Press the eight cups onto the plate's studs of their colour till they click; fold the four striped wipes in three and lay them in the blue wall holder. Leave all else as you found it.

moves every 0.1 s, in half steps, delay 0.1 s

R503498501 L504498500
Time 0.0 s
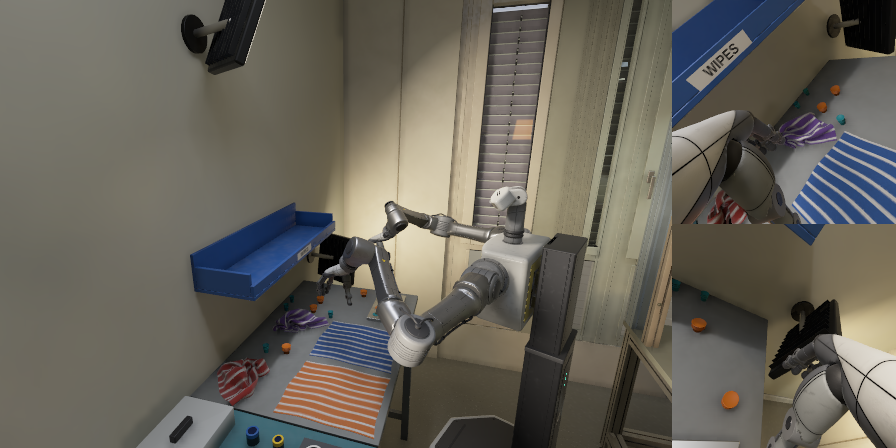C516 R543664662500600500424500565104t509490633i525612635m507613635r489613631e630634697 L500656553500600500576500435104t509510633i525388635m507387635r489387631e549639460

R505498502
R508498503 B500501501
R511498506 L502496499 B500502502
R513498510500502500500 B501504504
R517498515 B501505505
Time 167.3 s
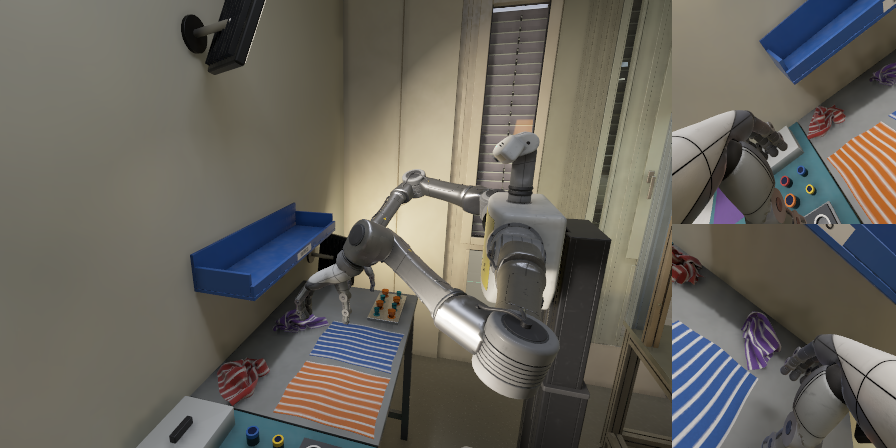C516 R522669596500600500405500530078t511506634i524600636m507599636r489599632e585573653 L494618454501600499595499469078t511497634i525402635m506402635r489401631e569589376

R494530489t502509500i501491500m500489500r500489500 L511556572t502490500i500510500m500510500r500511500
R494530489t501509500i501490500m500489500r500490500 L509556573t502489500i500510500m500511500r500511500
R495530491t501508500i500491500m500495500r500495500 L508554573t500499500i500501500m500502500r500505500
R495530491t500502500i500491500m500495500r500495500 L507556571t500495500i500503500m500501500r500505500
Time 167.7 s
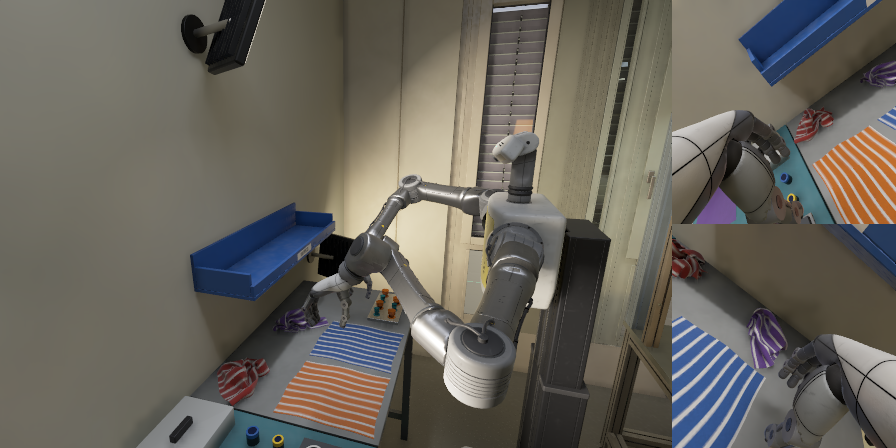C516 R520675594500600500405500530055t513517634i525590636m507585636r489585632e581578651 L495630468501600500595499469053t513484634i525415635m506415635r489415631e558601383

R495530491t500502500i500495500m500496500 L507556571t500501500i500501500m500502500r500501500
R495530491t500502500i500495500 L509556571t500497500i500505500m500505500r500503500
R497530491t500506499i500496499m500498499 L509554571t501496500i500505500m500505500
R495530491t500501500i500498500 L509556571t500493500i500503500m500501500
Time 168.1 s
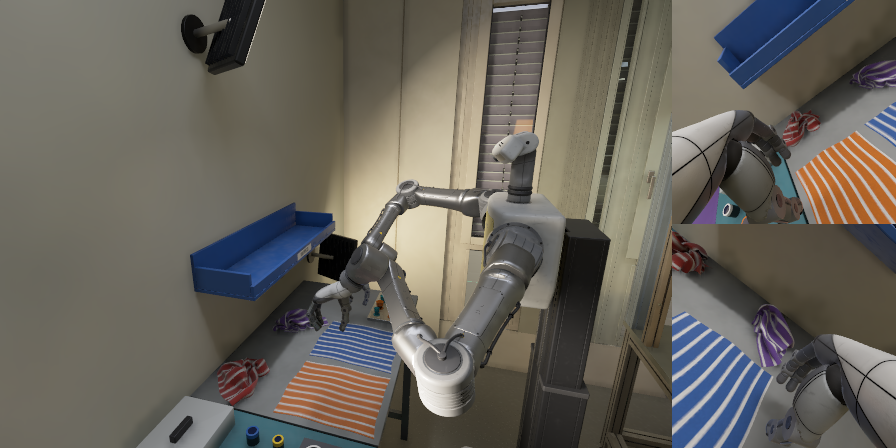C516 R519682592500600500405500530044t514521634i525582636m507579636r489581632e579583648 L496642483501600500595499469048t513482634i525417635m506418635r489419631e549615394

R495528491500502500500i500499500 L507556571t501485498i500507499m500503499
R495526491t500499500m500501500 L506556570t500499500i500501500m500501500
R497522492 L506556570i500499500
R498520494 L509556571
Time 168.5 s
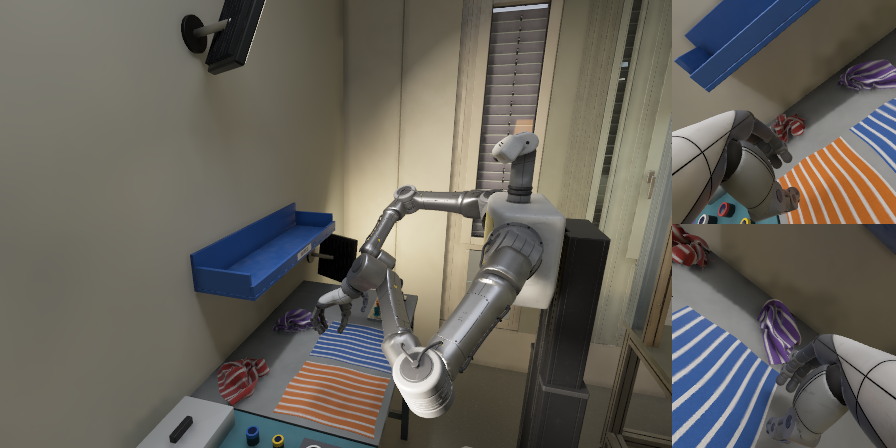C516 R517688590500600500405500531040t514522634i525579636m507579635r489581632e576588646 L497654498501600500595499469032t515471633i525424635m506422635r489420631e544628407

R498518494 L509554571
R499518496 L506554570
R501516497 L506556570t500501500
R501514497 L506556570
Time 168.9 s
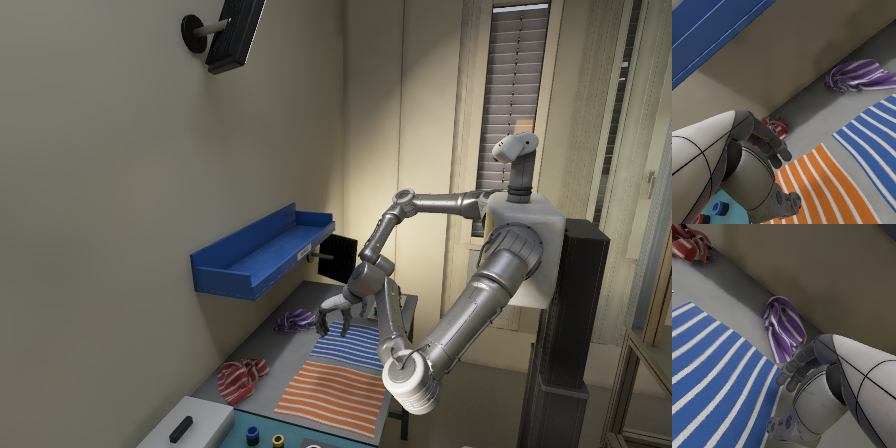C516 R516693589500600500405500531040t514523634i525579636m507579635r489581632e575592644 L498666512501600500595499469040t514477634i525421635m506421635r489420631e542639421

R501514497 L509556571
R501514497 L508556569e497530562
R501514497 L508556569e497528562
R499512498 L505554566e501526561
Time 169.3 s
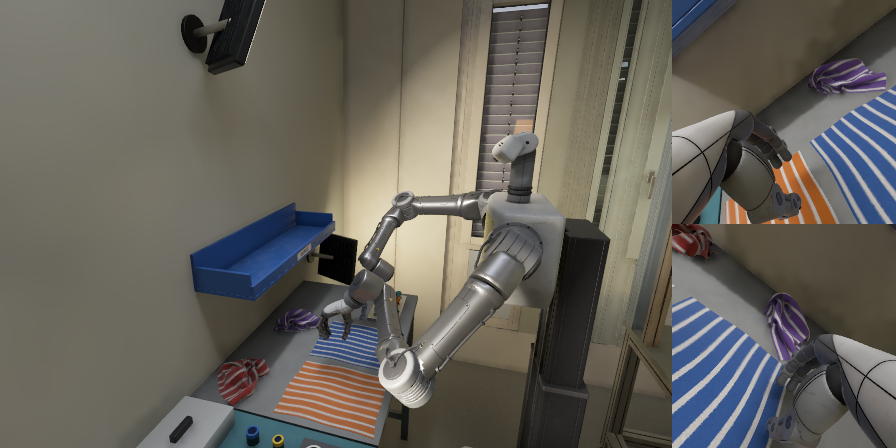C516 R516696588500600500405500531040t514523634i525579636m507579635r489581632e574594643 L499678527501600499595499469040t514478634i525421635m506421635r489420631e541646434

R500510500 L506552561e504524558
R502510499 L506548549
R504512499 L505544534
R503510497 L504540518
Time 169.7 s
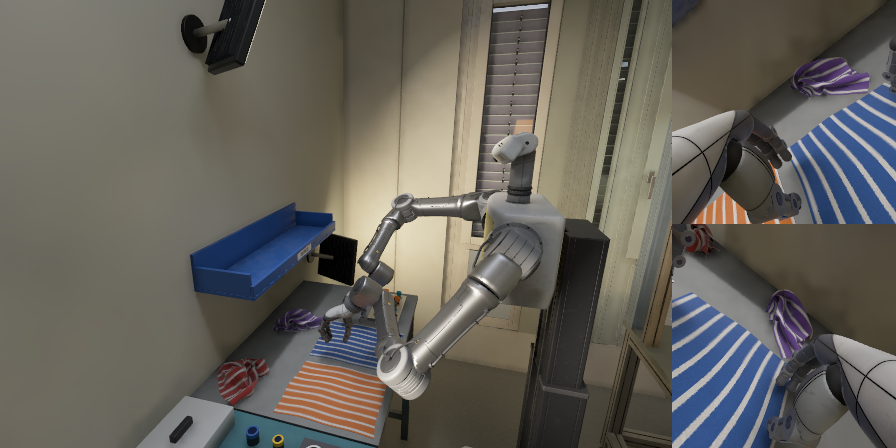C516 R516699589500600500405500531040t514523634i525579636m507579635r489581632e574596642 L499689540501600499595499469040t514478634i525421635m506421635r489420631e542651446

R501510497 L503536508
R501510497 L501534504
R502512499 L501532502
R502510499 L502528499
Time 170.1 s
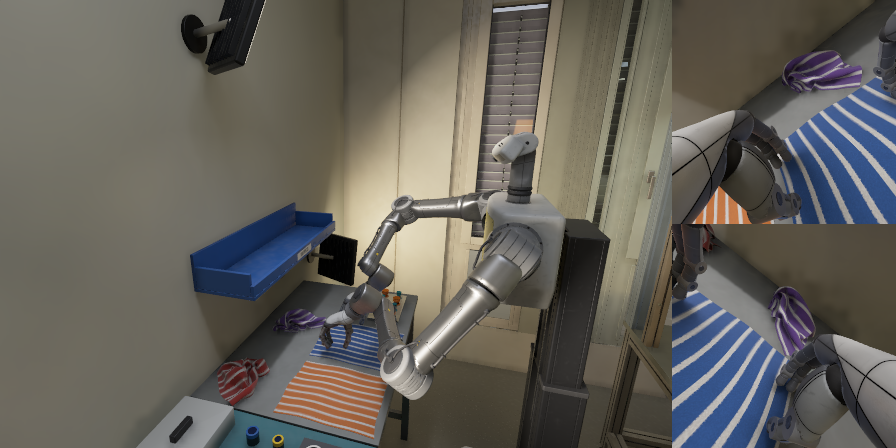C516 R516702588500600500405500531040t514523634i525579636m507579635r489581632e574598642 L499698543500600500595499469040t514478634i525421635m506421635r489420631e545654449

R502508499 L504524499
R502504499 L501518497
R502504499 L501512497
L502504499
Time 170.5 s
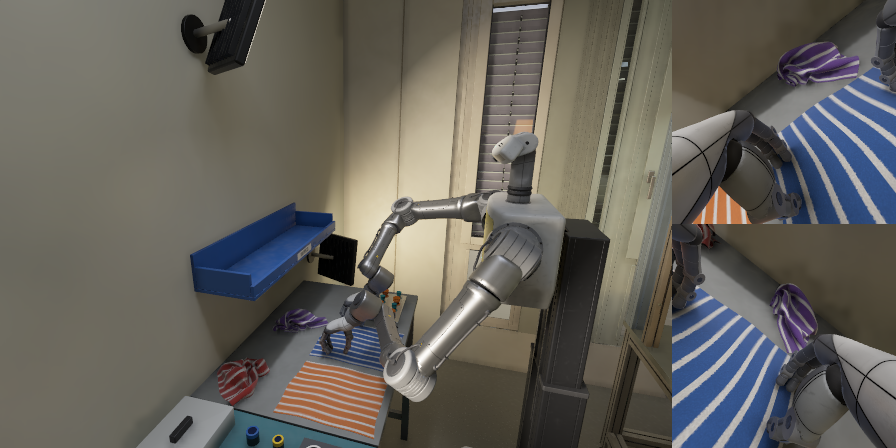C516 R516704588500600500405500531040t514523634i525579636m507579635r489581632e574600641 L500703543500600500595499469040t514478634i525421635m506421635r489420631e547656449

hold
hold
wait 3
R501496497 L503498497
hold
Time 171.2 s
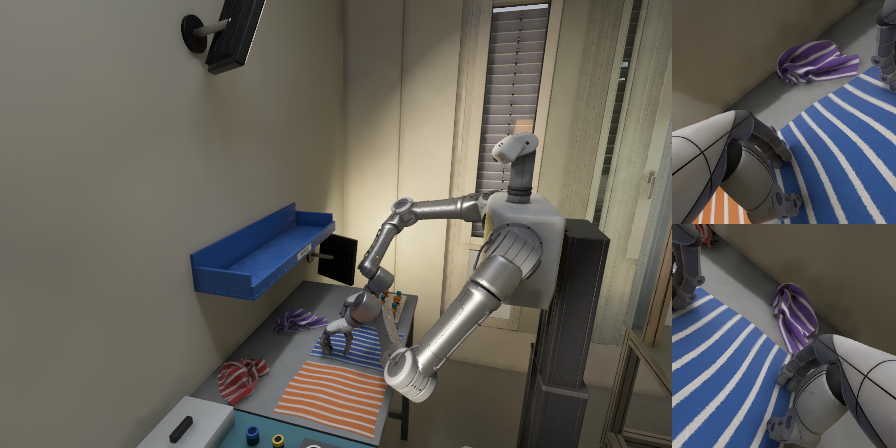C516 R516704588500600500405500531040t514523634i525579636m507579635r489581632e574600641 L500704543500600500595500469040t514478634i525421635m506421635r489420631e547656449

R503498497
L502496499
hold
L502498499
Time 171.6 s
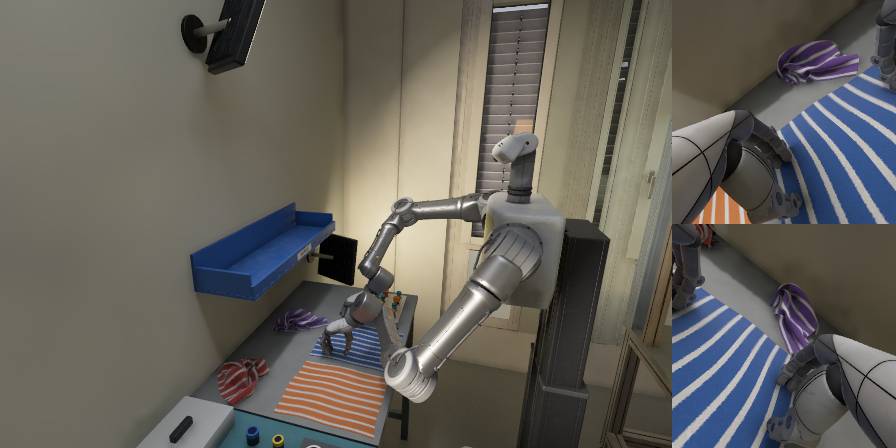C516 R516704588500600500405500531040t514523634i525579636m507579635r489581632e574600641 L500704543500600500595500469040t514478634i525421635m506421635r489420631e547656448

R502500499 L502500499
R502502499 L502502499
R502504499 L502502499
R502506499
R502506499 L502500499
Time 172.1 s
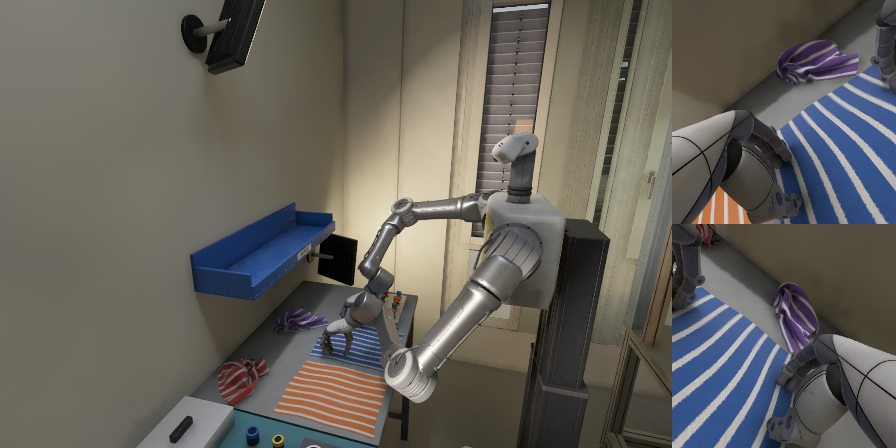C516 R516705588500600500405500531040t514523634i525579636m507579635r489581632e574601641 L500704543500600500595500469040t514478634i525421635m506421635r489420631e547657449

R502504499 L502502499
R502506499
Rm500500501
Ri500501500
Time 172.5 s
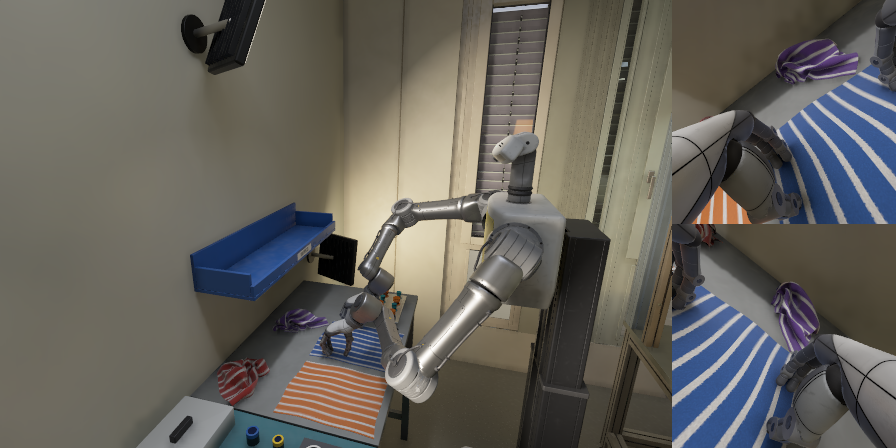C516 R516705588500600500405500531040t514522634i525579636m507579635r489581632e574601641 L500705543500600500595500469040t514478634i525421635m506421635r489420631e547657449

L500500500
hold
R504504499
Rt500501500i500499500m500499500r500497499 Lt500499500i500501500m500502500r500502500
Rt501504500i500495500m500495500r500494499 Lt501496500i500504500m500505500r500505500
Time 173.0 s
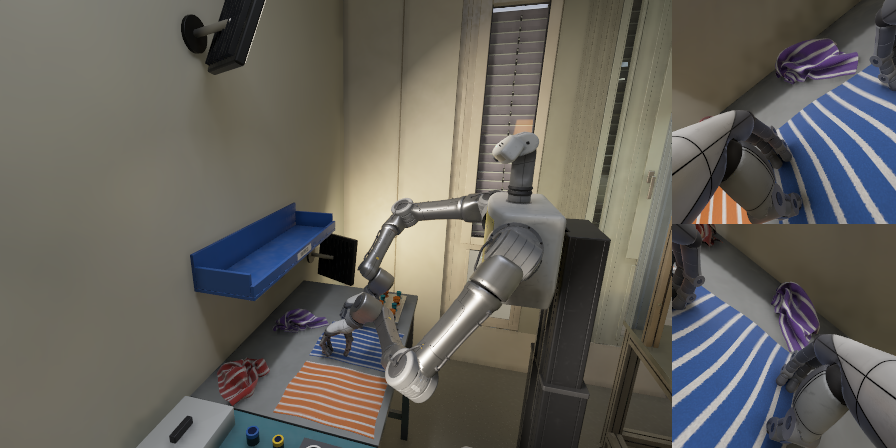C516 R516705588500600500405500531040t514522634i525579635m507579635r489580632e574601641 L500705543500600500595500469040t514478634i525421635m506421635r489420631e547657449

Lm500505500r500505500
Rt501504500i500495500m500496500r500496500 Lt501496500i500504500m500505500r500505500
Rt501504500i500495500m500496500r500496500 Lt500497500i500504500m500505500r500505500
Ri500495500m500496500r500496500 Lt500497500i500504500m500505500r500505500
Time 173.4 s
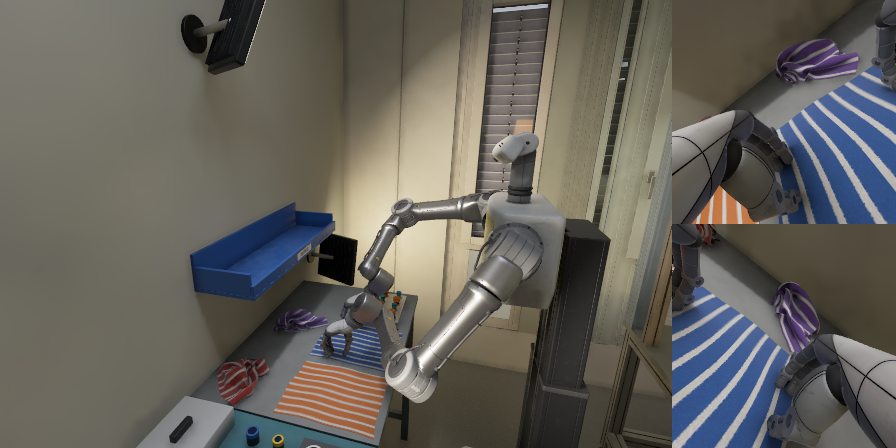C516 R516705588500600500405500531032t514525634i525574635m507574635r489574631e574601641 L500705543500600500595500469030t515473634i525426635m506428635r489426631e547657449

Rt501504500i500495500m500496500r500496500 Lt500497500i500504500m500505500r500505500
Rt501504500i500495500m500496500r500496500 Lt501497500i500504500m500505500r500505500
Rt501504500i500495500m500496500r500496500 Lt501496500i500504500m500505500r500505500
Rt501504500i500495500m500496500r500496500 Li500504500m500505500r500505500
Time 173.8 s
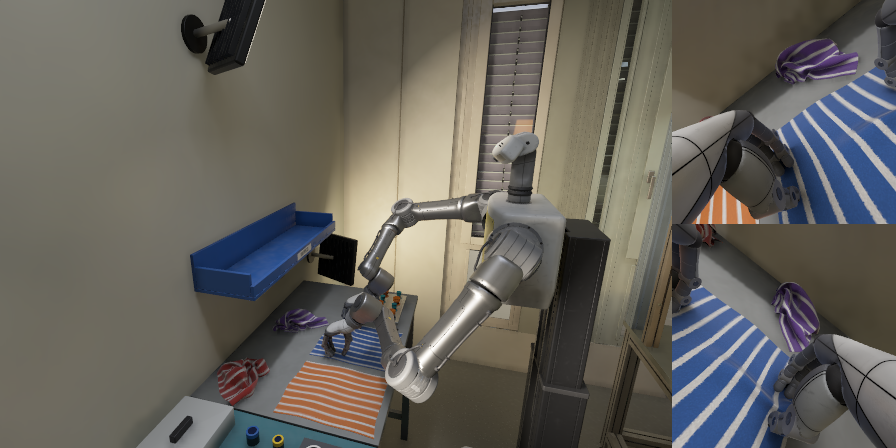C516 R516705588500600500405500531023t515529634i525568636m507568635r489569631e574601641 L500705543500600500595500469021t515470634i525431635m506434635r489433631e547657449

Rt501504500i500495500m500496500r500496500 Lt501496500i500504500m500505500r500505500
Rt501504500i500495500m500496500r500496500 Lt501496500i500504500m500505500r500505500
Rt501504500i500495500m500496500r500496500 Li500504500m500505500r500505500
Rt501504500i500495500m500496500r500496500 Lt501496500i500504500m500505500r500505500
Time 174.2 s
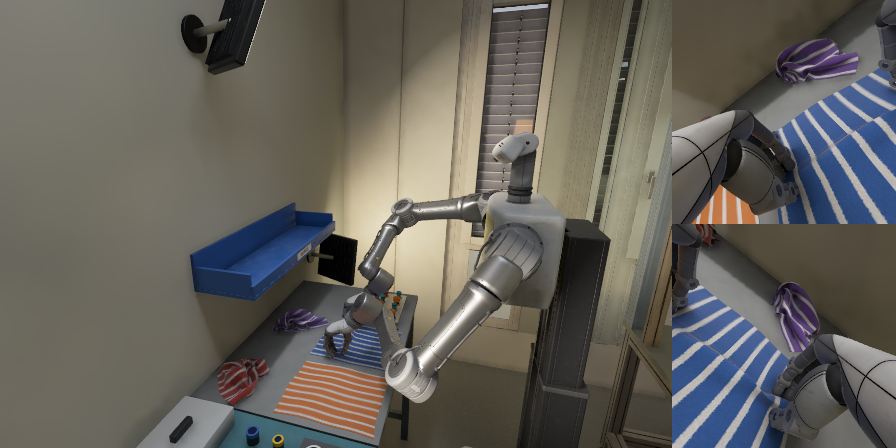C516 R516705588500600500405500531013t516533634i525561636m507563635r489564631e574601641 L500705543500600500595500469011t516465634i525436635m506440636r489439632e547657449

Rt501505500i500494500m500496500r500496500 Li500504500r500505500
Rt501506500i500494500m500495500r500496500 Lt501496500i500505500m500504499r500505500
Rt500502500i500493499m500495500r500496500 Lt501496501i500505500m500505500r500505500
Ri500493498m500494499r500495500 L502502499i500505500
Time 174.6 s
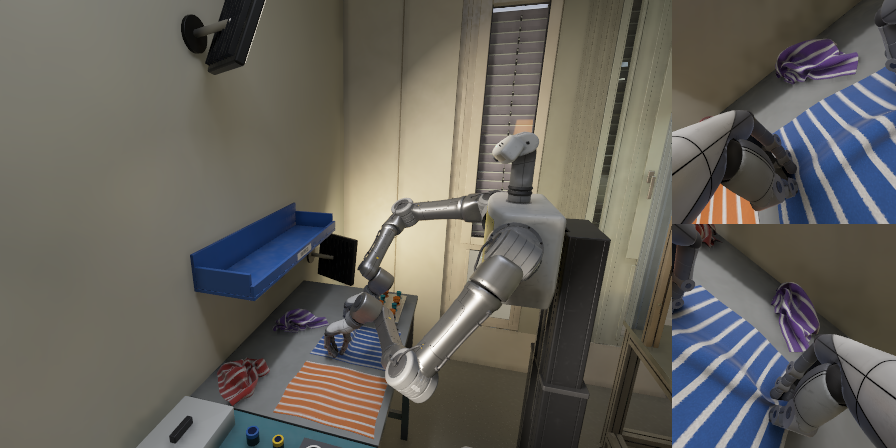C516 R516705588500600500405500531006t516535635i525556636m507559636r489559631e574601641 L500705543500600500595500469001t517461634i525441635m506446635r489446632e547657449

R502504499m500495500r500495500 Lt501496500i500505500
Rm500495500r500495500 L502502499t501494500i500505500
Rt501505499i499498500m500500499 Lt501494500i500504499
Rt502514496i498495498m500499498 L502502499t501493500
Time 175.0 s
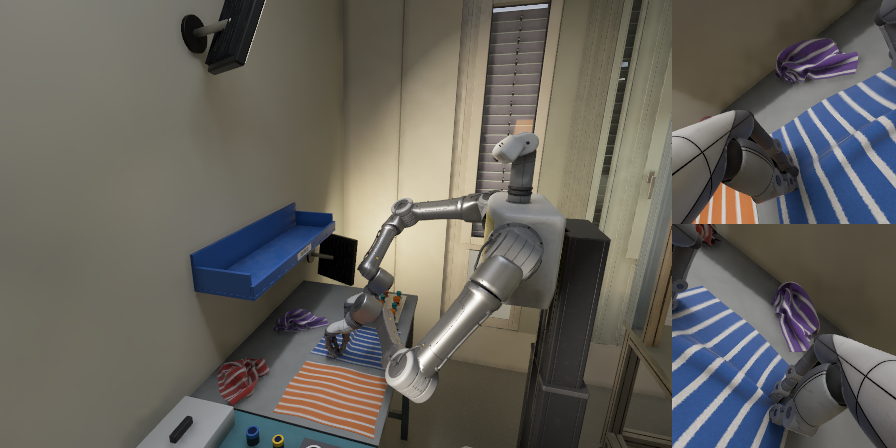C516 R516705588500600500405500531000t516535635i525550635m507553635r489553631e574601641 L500705543500600500595500469000t517458635i525446635m506449636r489448632e547657449

Rt502522493i497491496m499496498 Lt501493498i499503499m500502499
Rt503523492i496488495m499494498 L501504497t502485494i497508497m500504498
Rt502523492 Lt503477491i496513495m499506497
Rt502523492m500495497 Lt503475490i496514494m499506497
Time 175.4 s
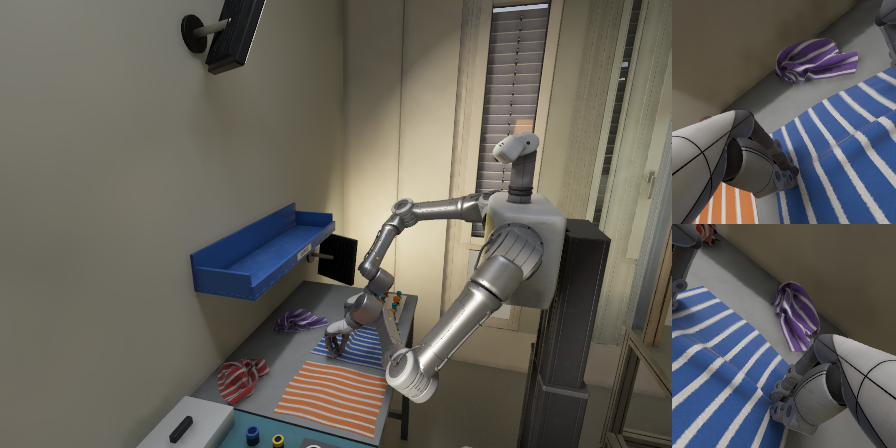C516 R516705588500600500405500531000t516538634i524552635m506553635r489552631e574601641 L500705543500600500595500469000t518454635i525446636m507449635r489448632e548657449

Rt502522492 Lt503476490
Rt502522492 Lt503477490m500506497
Rt502522491 Lt503477490
Rt502522491 L502504499t502478491
Rt502522492 Lt502478491
R503504501t502522492 Lt502478490
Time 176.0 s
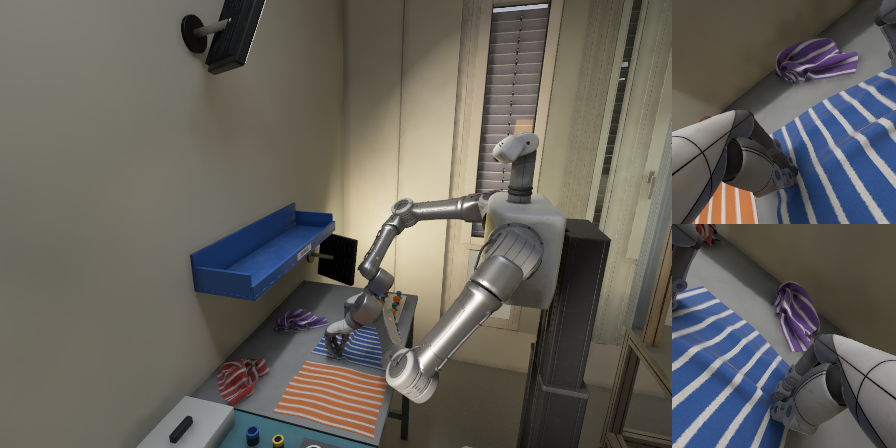C516 R516705588500600500405500531000t516538634i523552635m507553635r489552631e574601641 L500705543500600500595500469000t518453635i525445636m506451635r489448632e548657449

Rt502522492 Lt502478490
Rt502522492 Lt502478490
Rt502522492 Lt502478491
Rt502522492 Lt502478491
Rt502522492 Lt502478491i497515494
Rt502522492 Lt502478491
Rt502522492 Lt502478491
Rt502522492 Lt502478490
Rt502522492 Lt502478490
Rt502522492 Lt502478490
Rt502522492 Lt502478490
Rt502522492 Lt502478490
Rt502522492 Lt502478491
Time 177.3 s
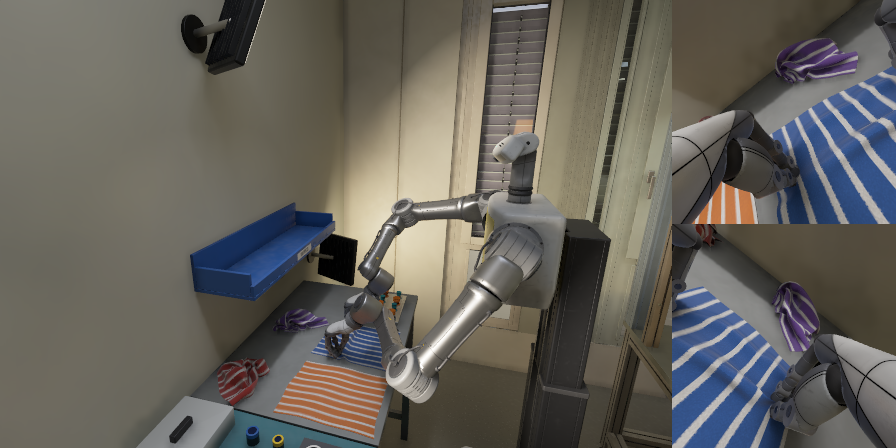C516 R516705588500600500405500531000t516538634i523552635m507553635r489552631e574601641 L500705543500600500595500469000t518453634i527447635m506451635r489448632e548657449

Rt502522492 Lt502478491
Rt502522492 Lt502478491
Rt502522492 L501502497t502478490
R502500499t502522492 L501498497t502478490
R504496501501500502500t502522492 L503494497501500502500t502478490
R504488501t502522492 L504486499501500504500t502478491
R506480498501500504500t502522492 L506478498501498504500t502478491
R506476498501500504500t502522492 L505476496501498504500t502478491
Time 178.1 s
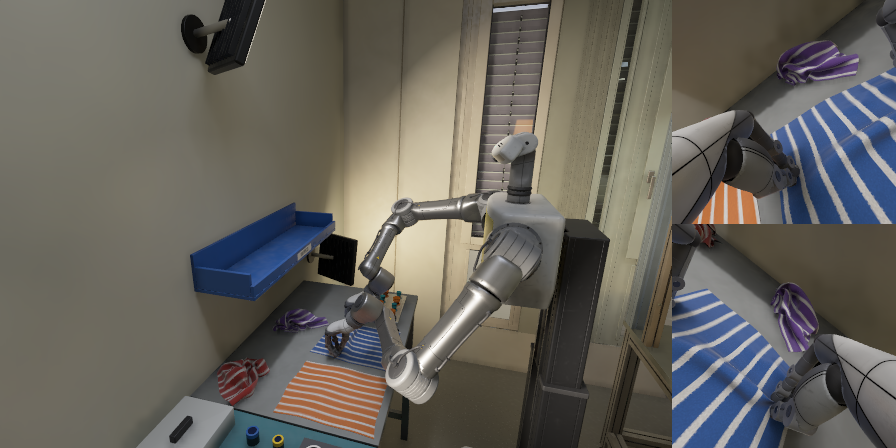C516 R516704588499600500405499531000t516538634i523552635m507553635r489552631e574601641 L500704543499600500595501469000t518453634i527447636m506451635r489448632e548657448

R506478498501500504500t502522492 L505478496t502478490
R504484499t502522492 L503484497501500502500t502478490
R504490499501500502500t502522492 L502488499501500502500t500501500i498499500m500494501r500497500
R504494499t502522492
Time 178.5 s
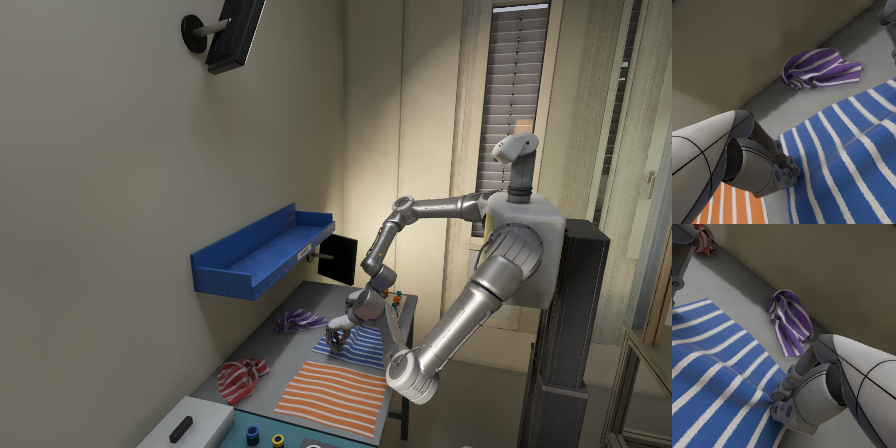C516 R517700588497600501405497531000t516538634i523552635m507553635r489552631e575599642 L500700542497600501595503470000t518453634i527446636m506451635r489448632e548657448

Rt502522492 Lr500497500
Rt502522492
Rt502522492 Li500499500
Rt502522492
Rt502522492 Lm500501500
Rt502522492 Lt500498499
Rt502522492 Li501498500
Rt502522492
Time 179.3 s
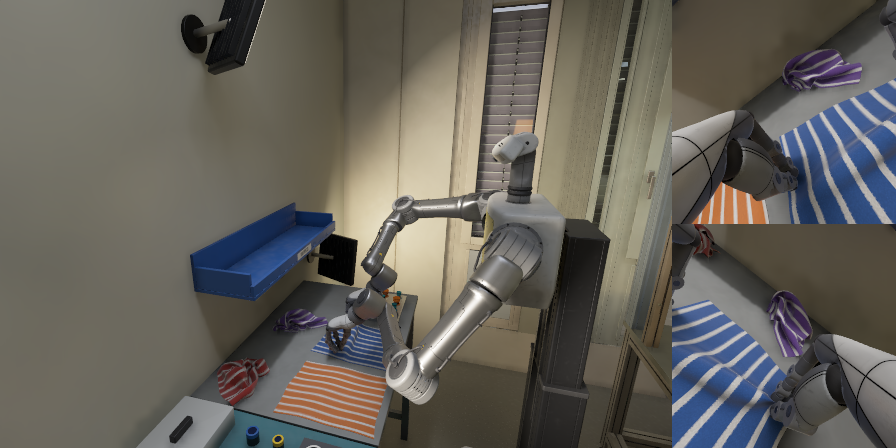C516 R517700588497600501405496531000t516538634i523552635m507553635r489552631e575598643 L500700542497600501595503470000t517457635i525447635m506446636r489445632e548657447

Rt502522492 Lt501497499m500500499
Rt502522492
Rt502522492 Li500498500
Rt502522492 Lt501496499
Rt502522492
Rt502522492
Rt502522492
Rt502522492
Rt502522492
Rt502522492
Rt502522492 Lt501497498i501498500
Rt502522492
Rt502522492 Lt501496498i501498500
Rt502522492 Lt501495499i500498500m500501500
Rt502522492 Lt500498499i501495501m500498500r500498500
Rt502522492 L501500502t498509500i502485502m501488501r500490501
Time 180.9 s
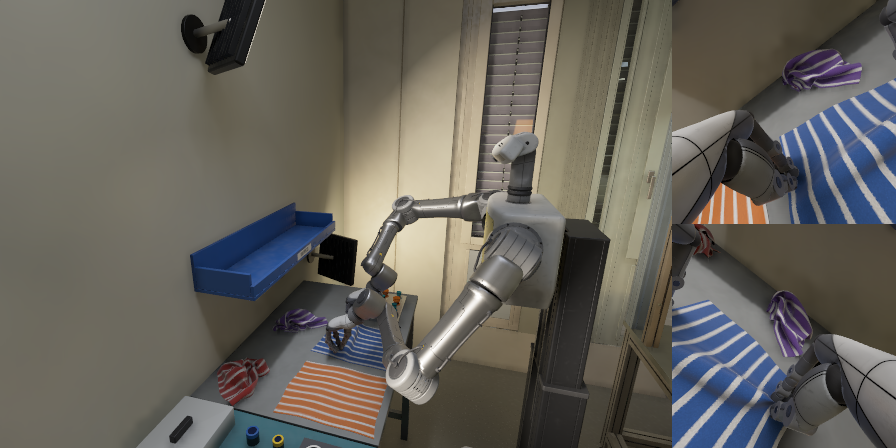C516 R517700588497600501405496531000t516538634i523552635m507553635r489552631e575598643 L500700542497600501595503470000t517457634i525447635m506446635r489445632e548657447

Rt502522492 L500500506499500498500t497521500i503476502m501479501r500477501
Rt502522492 L501502510499502496500t496524500i500475500m500477500r500482500
Rt502522492 L499502511499502496500i499483499r500490499
Rt502522492 L499504509t499507500r500493499
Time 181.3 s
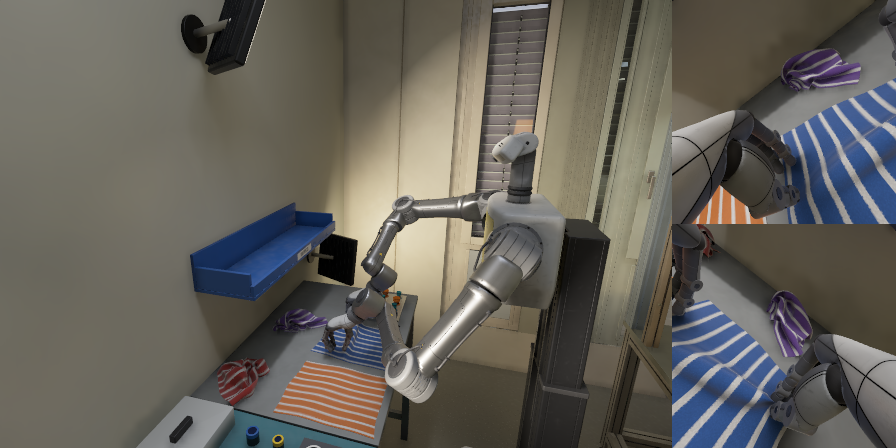C516 R517700588497600501405496531000t516538634i523552635m507553635r489552631e575598643 L500700543498600501595502469033t514475634i527425637m507426636r489425632e547657449

Rt502522492 L500506506499500498500t500501500i499498499
Rt502522492 L501508502m500499500
Rt502522492 L502510499
Rt502522492 L502510499i500501500
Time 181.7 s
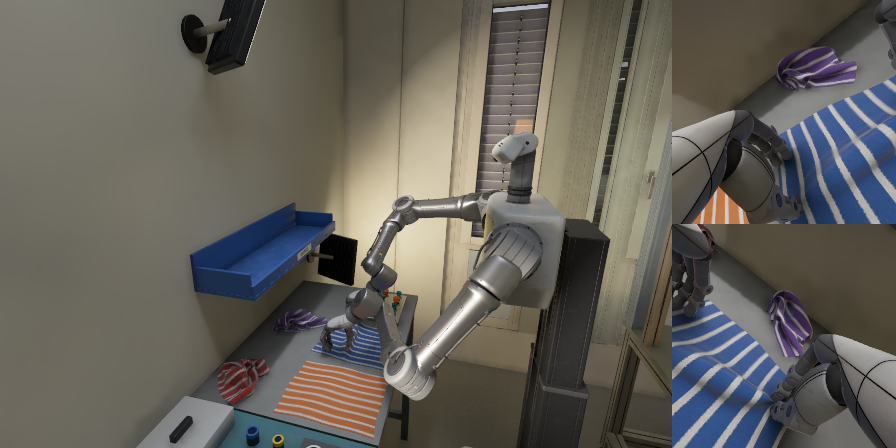C516 R517700588497600501405496531000t516538634i523552635m507553635r489552631e575598643 L500702545500600500595500469046t513481634i525418636m506419635r489419631e547657451

Rt502522492 L502510499t500499500
Rt502522492 L502508499
Rt502522492 L502506499
Rt502522492 L502504499
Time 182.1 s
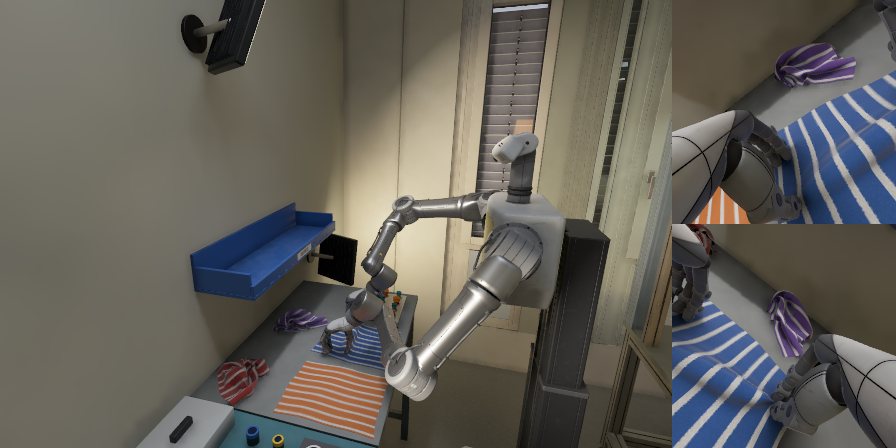C516 R517700588497600501405496531000t516538634i523552635m507553635r489552631e575598643 L500704545500600500595500469045t514480634i525418636m506419635r489419631e548657451

Rt502522492
Rt502522492
Rt502522492
Rt502522492
Rt502522492
Rt502522492
Rt502522492
Rt502522492
Rt502522492 L502502499
Rt502522492 L502504499
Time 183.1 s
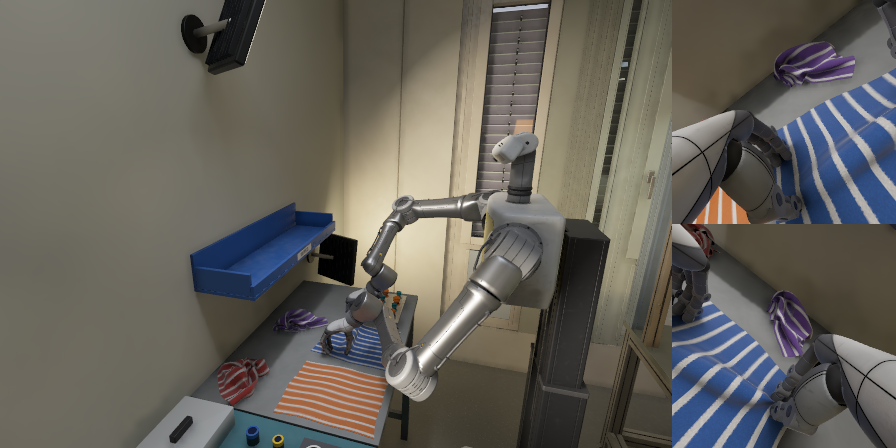C516 R517700588497600501405496531000t516538634i523552635m507553635r489552631e575598643 L500705545500600500595500469045t514480634i525419636m506419635r489419631e548658451

Rt502522492 L502504499
Rt502522492 L501506497
Rt502522492 Li499500499
Rt502522492
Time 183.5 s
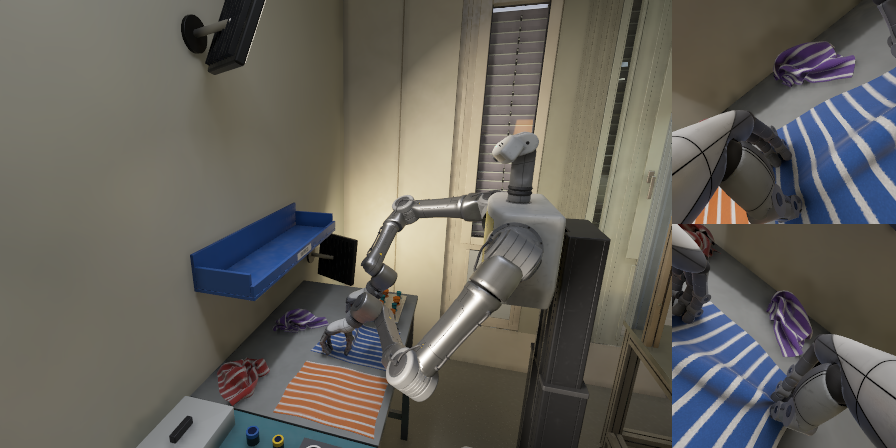C516 R517700588497600501405496531000t516538634i523552635m507553635r489552631e575598643 L500705545499600500595501469045t514480634i525419636m506419635r489419631e548658451

Rt502522492
Rt502522492
Rt502522492 Lm501499501
Rt502522492
Rt502522492 Lt500499500m500500501r500502500
Rt502522492 Lt501495500i500503500m500504500r500505500
Rt502522492 Lr500505500
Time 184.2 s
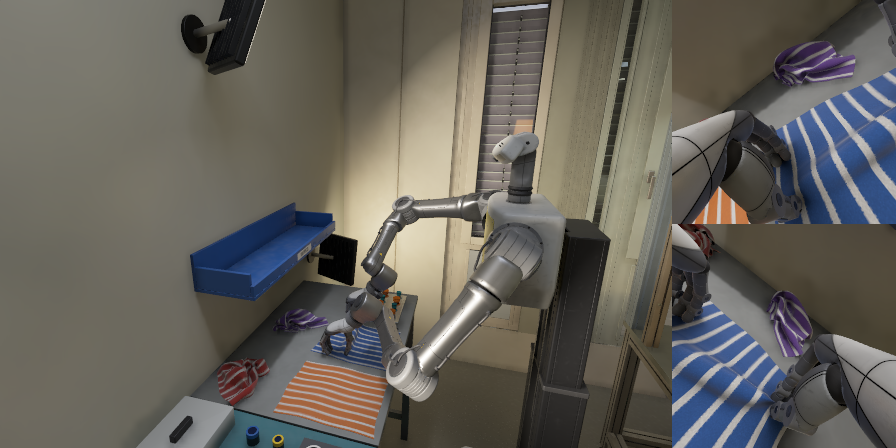C516 R517700588497600501405496531000t516538634i523552635m507553635r489552631e575598643 L500705545499600500595501469045t514480634i524419635m507419635r489419631e548658451

Rt502522492 Li500503500m500504500r500505500
Rt502522492 L502506499t501496500i500503500m500504500r500505500
Rt502522492 Lt501496500i500503501m500504501r500505500
Rt502522492 Lt501495500i500503501m500504501r500505500
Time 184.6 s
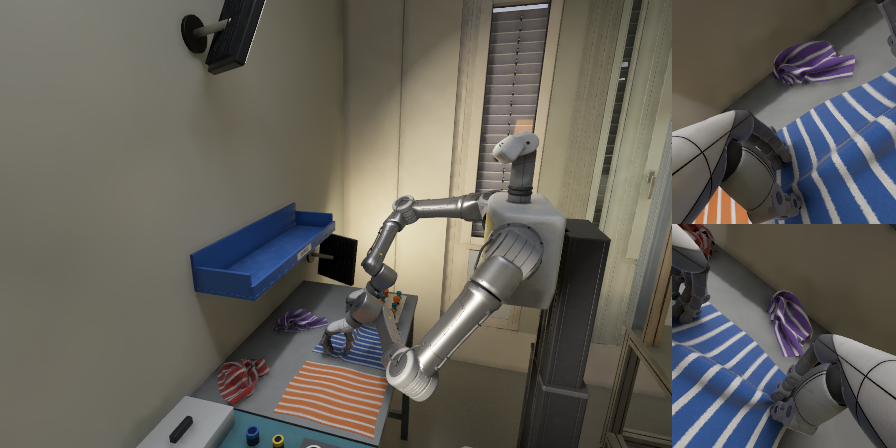C516 R517700588497600501405496531000t516538634i523552635m507553635r489552631e575598643 L500705545500600500595500469038t514478634i524422635m507424635r489426631e548658451

Rt502522492 L502504499t501495500i500504500m500504500r500505500
Rt502522492 Lt501495500i501505500m500505500r500505500
Rt502522492 L503506497t501495500i501505500m500505500r500505500
Rt502522492 Lt501495500i500505500m500504500r500505500
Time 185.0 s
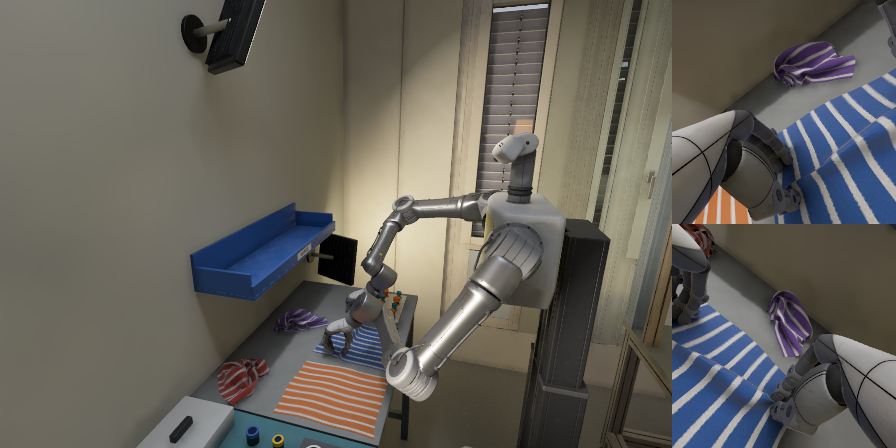C516 R517700588497600501405497531000t516538634i523552635m507553635r489552631e575598643 L500705545499600500595501469029t515473634i525427635m507430635r489432631e548658451

Rt502522492 Lt501495500i500505500m500505500r500505500
Rt502522492 Lt501495500i500505500m500504500r500505500
Rt502522492 Lt501494500i500505500m500504500r500505500
Rt502522492 Lt501494500i500505500m500505500r500506500
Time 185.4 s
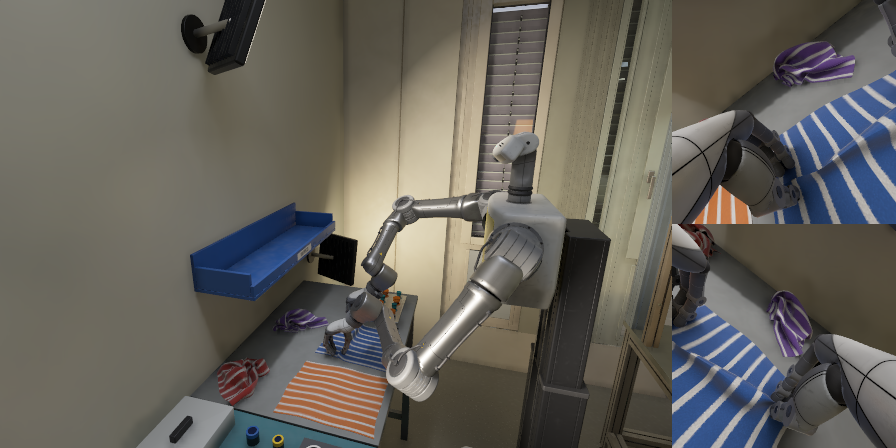C516 R517700588497600501405496531000t516538634i523552635m507553635r489552631e575598643 L500705545500600500595500469018t515469634i525433635m507436635r489439632e548658451

Rt502522492 Lt501494500i500505500r500506500
Rt502522492 L502504499t501494500i500505500m500505500r500506500
Rt502522492 Lt501493500i500506500m500505500r500505500
Rt502522492 Lt501493499i500506499m500505500
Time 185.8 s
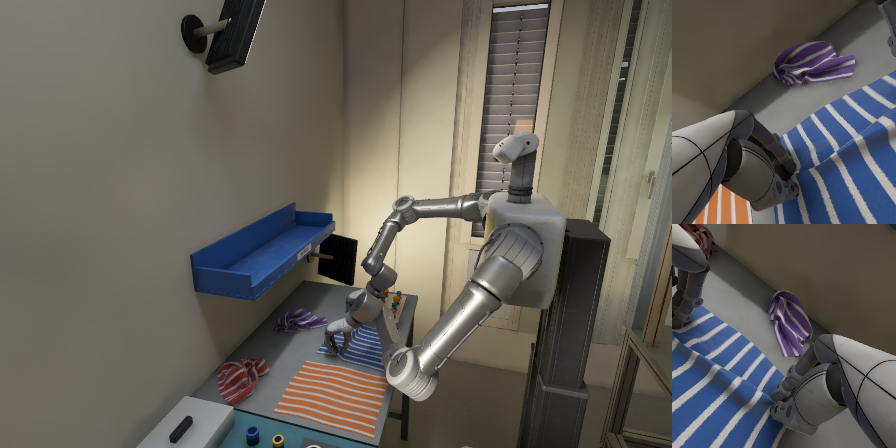C516 R517700588497600501405496531000t516538634i523552635m507553635r489552631e575598643 L500705545500600500595500469007t516464635i525439636m507441635r489446632e548658451

Rt502522492 L501506497t501492499i500506499m500505500
Rt502522492 Lt501496499i499507499m500506500
Rt502522492
Rt502522492 L503506497t501491498i498504499m499502499
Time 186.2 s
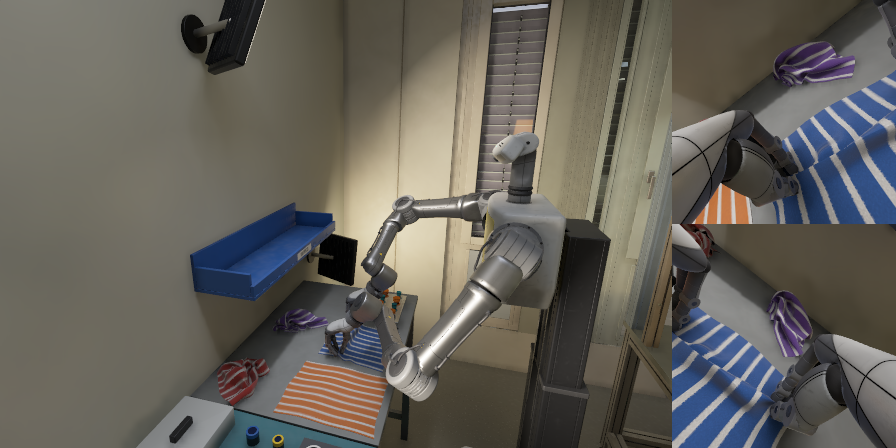C516 R517700588497600501405496531000t516538634i523552635m507553635r489552631e575598643 L500705545500600500595500469002t516462636i526443636m507445636r489449632e548658451

Rt502522492 L503506497t502481495i498507497m499504498
Rt502522492 Lt503473491i497511495m499506496
Rt502522492 Lt504471490i497513495m499508496
Rt502522492 L501506497t504471489i497512495
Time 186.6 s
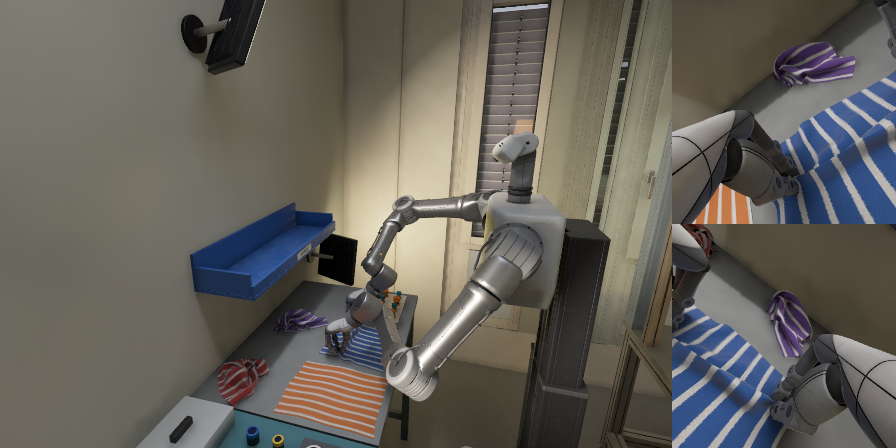C516 R517700588497600501405496531000t516538634i523552635m507553635r489552631e575598643 L500705545500600500595500469000t516462636i525446635m506446636r489449632e548658451

Rt502522492 Lt504472489
Rt502522492 Lt503472489m500508496
Rt502522492 L502504499t503473490
Rt502522492 Lt503473490
